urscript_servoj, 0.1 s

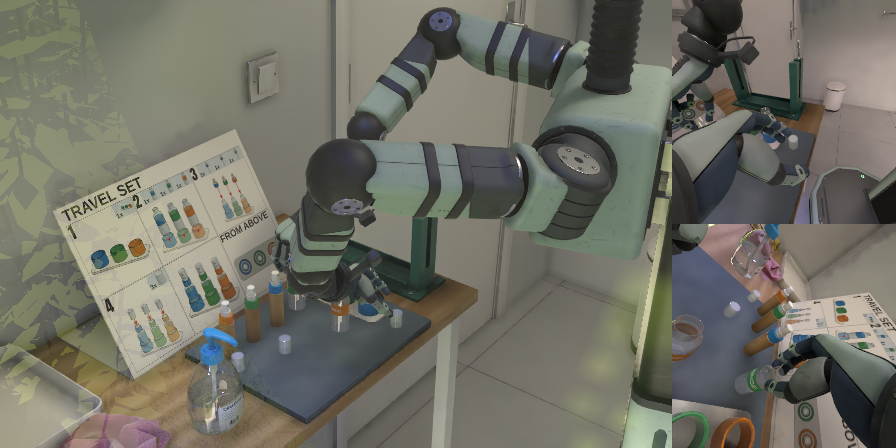R joints 104 8 47 91 16 12 -59, 537 44 92, 9 1 -100, 64 76 7, 15, tips 13 24 104, 20 51 105, 5 52 105, -9 34 55. L joints 110 37 22 109 -12 -33 -60, 349 104 104, -61 -31 -73, -48 87 3, 45, tips 13 -11 104, 20 -67 105, 6 -68 105, -8 -34 55. Torso joints 797. Base. Camera -63 1332 953, 33 -81 -48, -93 -37 0
servoj([1.8081, 0.1428, 0.8144, 1.5814, 0.2762, 0.2135, -1.0222]) # right
rq_move(207) # right
set_thumb([0.013, 0.024, 0.104]) # right
set_index([0.020, 0.051, 0.105]) # right
set_middle([0.005, 0.052, 0.105]) # right
set_ring([-0.009, 0.034, 0.055]) # right
servoj([1.9182, 0.6525, 0.3828, 1.8978, -0.2007, -0.5745, -1.0507]) # left
rq_move(114) # left
set_thumb([0.013, -0.011, 0.104]) # left
set_index([0.020, -0.067, 0.105]) # left
set_middle([0.006, -0.068, 0.105]) # left
set_ring([-0.008, -0.034, 0.055]) # left
set_torso([0.797])
set_base([0.000, 0.000, 0.0000])

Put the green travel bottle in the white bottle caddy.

rq_move(255) # right
set_thumb([0.014, 0.029, 0.103]) # right
set_index([0.019, 0.049, 0.104]) # right
set_middle([0.005, 0.051, 0.104]) # right
set_ring([-0.009, 0.034, 0.052]) # right
rq_move(113) # left
set_index([0.020, -0.068, 0.105]) # left
set_base([0.000, 0.000, -0.0004])
